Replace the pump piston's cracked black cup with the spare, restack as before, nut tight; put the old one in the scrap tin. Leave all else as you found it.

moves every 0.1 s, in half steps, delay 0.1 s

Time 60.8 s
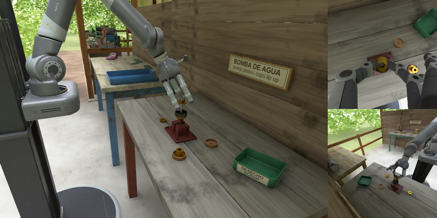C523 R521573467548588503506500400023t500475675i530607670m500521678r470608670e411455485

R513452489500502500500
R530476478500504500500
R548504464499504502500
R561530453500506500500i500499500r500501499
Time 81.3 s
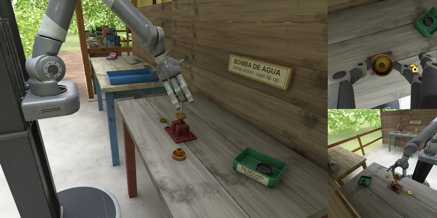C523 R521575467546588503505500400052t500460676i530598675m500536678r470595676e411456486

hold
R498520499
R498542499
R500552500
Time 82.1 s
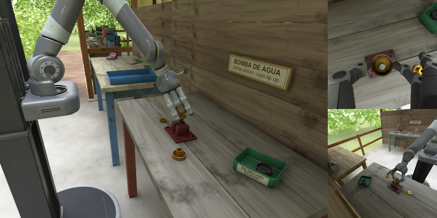C523 R521590467546589503505500400052t500460676i530598675m500536678r470595676e420459485

R499520502
R497510501
hold
hold
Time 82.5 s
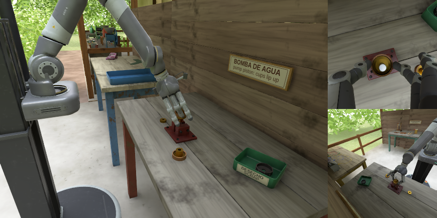C523 R521594467547588503505501400052t500460676i530598675m500536678r470595676e423460483

R500500500
Rt500506499m500493499
Rt500502500m500497500
R502500501500502500500t500499500m500501500
Rt500498500m500502500
R500496500500502500500t500497500m500503500
R500476500t500495500m500504500
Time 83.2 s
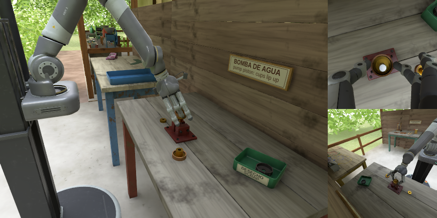C523 R521593467547588502504500400056t500459676i530598675m500538678r470595676e423460483

R500452500500502500500
R499426495500506500500t500498500i500513492m500503500r500514493
R499414483500510500500i500519488r500520489
R496424467500510500500i500520486r500522486
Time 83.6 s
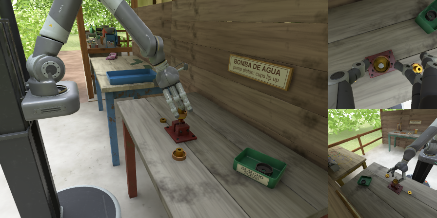C523 R521581466547588501501501400063t500455676i530605672m500542678r470603673e416458486

R495442450499510502500i500514490m500501500r500515489
R496474430499510502500i500508493r500510492
R494504417500510500500i500505496r500506495
R492532413500510500500
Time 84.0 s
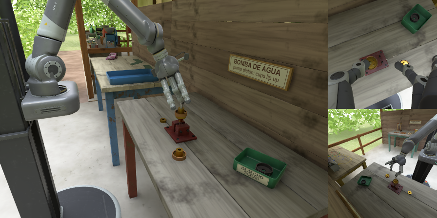C523 R520571453547588497493500400064t500455676i530622659m500543678r470622659e410455485

R491550415499512502500e546514482
R494562421499512502500r500501499e555520482
R494570429500512500500e557522472
R493576435500512500500e560524464
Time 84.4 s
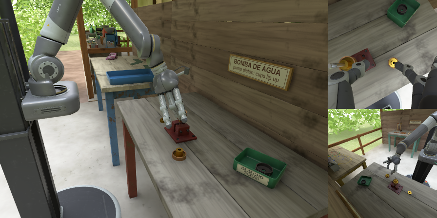C523 R518583435545589493485500401064t500455676i530625657m500543678r470624657e420458479

R493582442498512499500e562526460
R494580456498510499500e558528463
R495572469500508500500e549528466
R497554482500506500500e536524475
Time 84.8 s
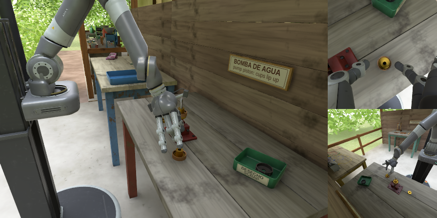C523 R517601424544589490477500403064t500455676i530624657m500543678r470624657e433464471

R500536493500506500500
R500522500
R499514502
hold
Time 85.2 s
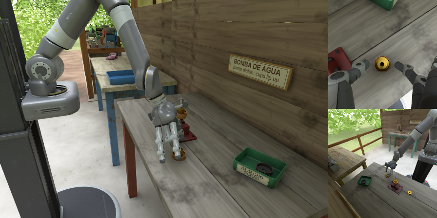C523 R517608422544589488474500404064t500455676i530624657m500543678r470624657e440468468

hold
hold
R500500500
hold
R500502500
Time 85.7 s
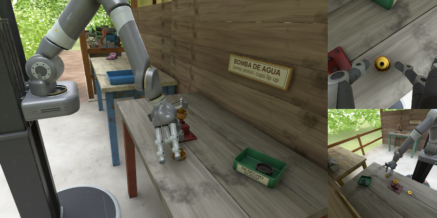C523 R517609422544589488474500404064t500455676i530624657m500543678r470624657e440468468

R501516498
R503532499
R503540499
R501538498
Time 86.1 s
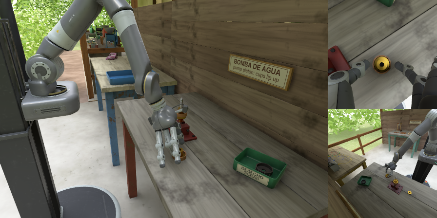C523 R517614422544589488474500404064t500455676i530624657m500543678r470624657e443471468

R500530500498500499500
R500522500
R500512500
hold
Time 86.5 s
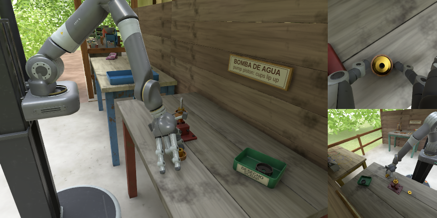C523 R517620422544589488474500404064t500455676i530624657m500543678r470624657e449476471

hold
Rt500505500m500495500
hold
Rt500505500
Rt500505500m500495500
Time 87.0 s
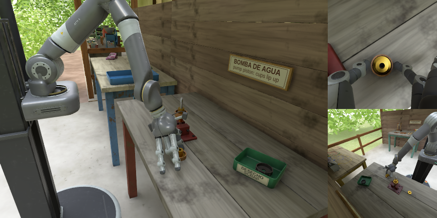C523 R517620422544589488474500404059t500457676i530624657m500539678r470624657e449477471

Rt500505500m500495500
Rt500505500m500495500
Rt500502499m500497499
Rt500505499i500498502m500493499r500496503
Rt500507498i500493506m500489497r500493506
Ri500491508m500490498r500492506
R500488500t500508499i500491507m500490498r500492506
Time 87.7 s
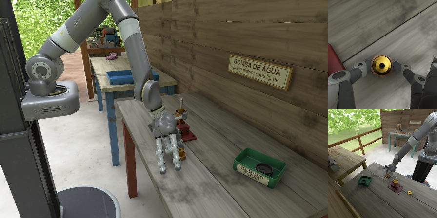C523 R517620422544589488473500404053t500459676i530622659m500536678r470621660e449477471

R500462500500498500500i500491507r500492506
R499436506500494500500i500494504r500492505
R495416516500490500500i500497502r500492505
R494410529500488500500m500489498r500492505e431450517
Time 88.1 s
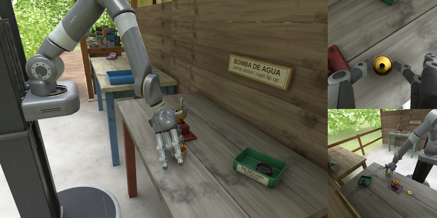C523 R517612422545589489475500403052t500460676i530610669m500536678r470611667e443471468

R493410542500486500500i500497502r500492505e431458540
R492416559499486502500r500492505e429460539
R489420568499486502500i500498501r500492504e425464534
R487426574502486501500e426470532
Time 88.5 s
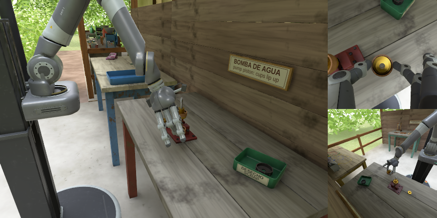C523 R516593431546589493485500401052t500460676i530607671m500536678r470601673e427460473

R488434582502486501500e426474521
R488440584500486500500i500497501r500498501e429474506
R487446583500486500500e436478501
R487454579499488502500i500496502e447482495
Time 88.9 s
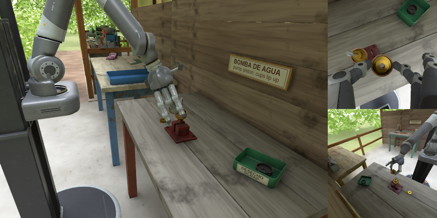C523 R513578449546589498496500400052t500460676i530605672m500536678r470596676e410453477

R491466565499490502500i500494503e460488489
R494476548502492501500
R496486530
R498490518500498500500i500497501
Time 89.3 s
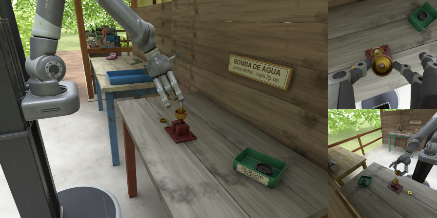C523 R511570463546589501504500400052t500460676i530598675m500536678r470595676e401450476

R497494512500498500500
R499496506
hold
R500500500500498500500
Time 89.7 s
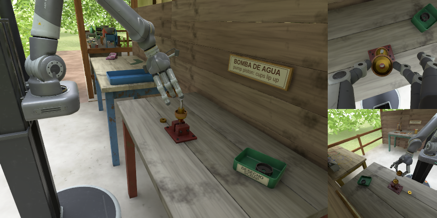C523 R510569466546589502505500400052t500460676i530595676m500536678r470595676e399450476

hold
hold
R515498502
R531498503
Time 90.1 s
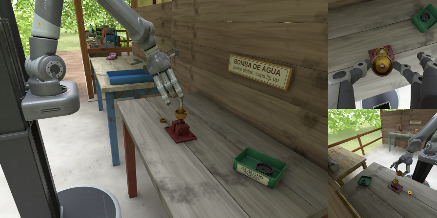C523 R510569466546589502506500400052t500460676i530595676m500536678r470595676e399450475

R537500504501500503500
R536502503
R528502501
R521504501
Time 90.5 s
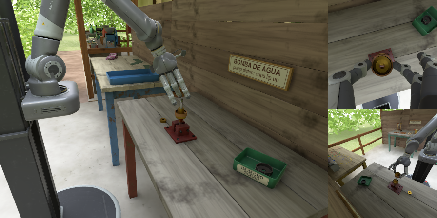C523 R518569467544590503506500400052t500460676i530595676m500536678r470595676e406453480

R512504500500500500500
R504504500
R502506501
R500508500
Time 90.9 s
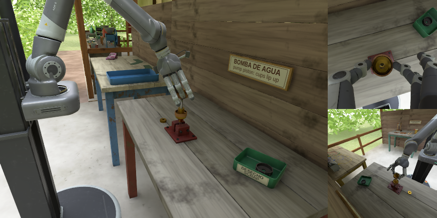C523 R521571467544590503505500400052t500460676i530595676m500536678r470595676e410454482

R498510499
R498510499
R500512500
R500512500
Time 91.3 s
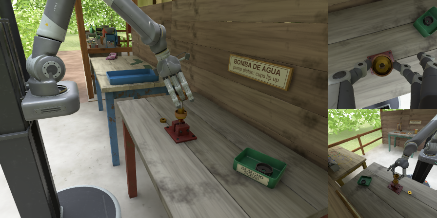C523 R521573467544590503506500400052t500460676i530595676m500536678r470595676e411455482

hold
R498500499
hold
hold
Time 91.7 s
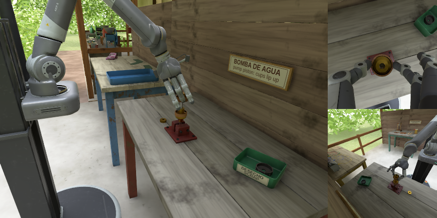C523 R521575467544590503505500400052t500460676i530595676m500536678r470595676e412455482

R500516500
R500534500
R500538500
R500532500
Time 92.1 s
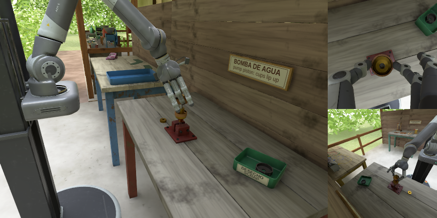C523 R521579467544590503505500400052t500460676i530595676m500536678r470595676e414456483

R498524499
R498518499
R500510500
hold
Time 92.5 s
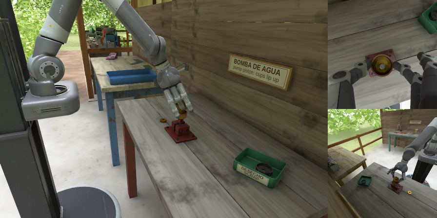C523 R521585467544590503506500400052t500460676i530595676m500536678r470595676e418458483

hold
R499500502500502500500t500505499i500499500m500492498
Rt500502500i500499500m500497500
Rt500499500i500501500m500501500
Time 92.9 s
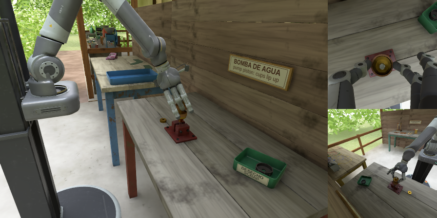C523 R521585467544590502505500400053t500460676i530595676m500536678r470595676e418458483

R501496498t500498500i500501500m500502500
R500478500496492502500t500496500m500503500
R499456502490478505500t500497500
R496436507481458507500t500499500i500508496m500502500r500508496
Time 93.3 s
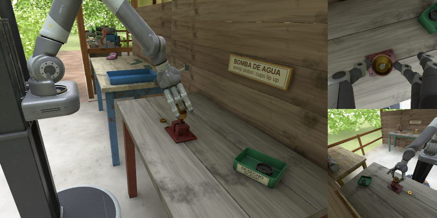C523 R521583467544590502507499400057t500458676i530595676m500539678r470595676e417457483

R494430513477444511500i500517491r500517491
R488444523477444511500i500519488r500520488
R481466535479448511500i500516489m500501500r500516489
R474496547479444511500i500513490r500512490
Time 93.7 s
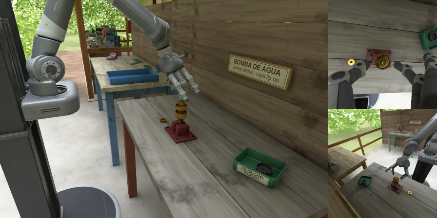C523 R519570470537593503543486411060t500457676i530610668m500540678r470610669e410454481

R469524554479438511500i500509493r500509493
R469546554480434514500r500506495
R471556551480430514500i500503498r500503497
R473562549483428513500
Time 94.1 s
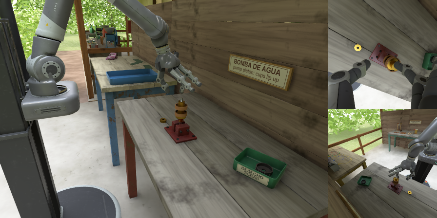C523 R513574481527596502580479443061t500457676i530623659m500541678r470624657e410454482

R475566545484428514500r500504496
R477568542486428515500r500505496
R478570540489426514500i500502498
R480572537492426514500i500502498
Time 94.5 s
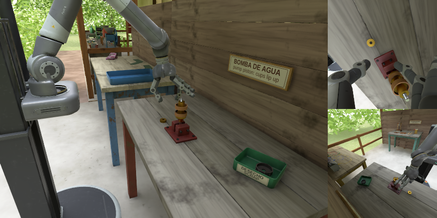C523 R507588491515599502599485497061t500457676i530623659m500541678r470621660e419459486

R482572533493428512500
R486568527494434510500e546534516
R487560520495442511500i500503497
R492544514499458509500
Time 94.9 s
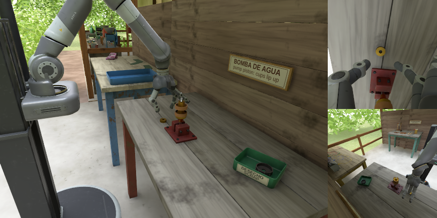C523 R503604499505600500586496551061t500457676i530623659m500541678r470625657e429466489

R497528505500474504500
R498518499499488502500
R500512500
hold
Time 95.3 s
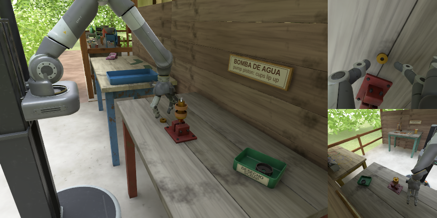C523 R501612501500600500572500569061t500457676i530623659m500541678r470625657e435470490

hold
hold
R500500500
R500502500t500504500i500502498m500496500
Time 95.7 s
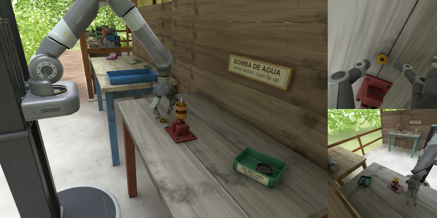C523 R501612501500600500572500569061t500457676i530623659m500541678r470625657e435470490

R500514500t500505500m500495500
R498524499t500505500m500495500
R500526500t500505500m500495500
R500522500t500502499m500497499r500499500
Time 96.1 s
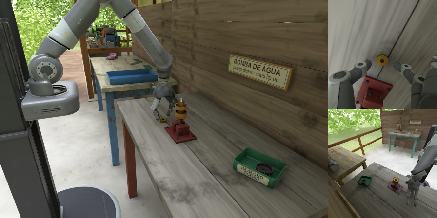C523 R501615500500600500572500569053t500461676i530622660m500537678r470625657e437472490

R499520502t500505499i500501499m500492498r500497502
R500518500t500501500i500503497m500498500r500500499
R500510500t500504500i500502498m500495500r500499501
Rt500501500i500504496m500500501r500502499
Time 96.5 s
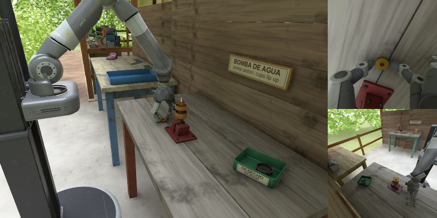C523 R501620501500600500573500569043t500465675i530621661m500531677r470623658e440474491

Ri500505496m500502501
hold
Rt500504501m500497501
Rt500510500m500496500
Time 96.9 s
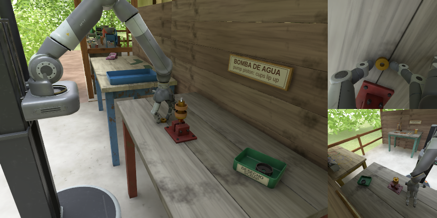C523 R501620500500600500573500569041t500465676i530623658m500530678r470625657e440474491

Rm500495500
Rt500505500m500495500
Rt500501500m500499500
Rt500503499i500497502m500495498r500499501
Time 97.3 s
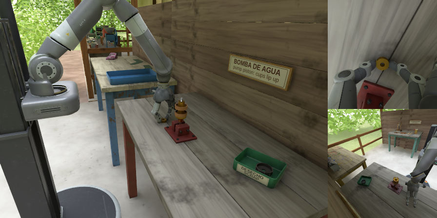C523 R501620500500600500573500569031t500471676i530625657m500526678r470625657e440474491

Rt500506498i500493506m500491497r500495504
Rt500508497i500493506m500489496r500491507
R500498500i500492506m500490497
R500476500501492498500i500492506m500489497r500492506
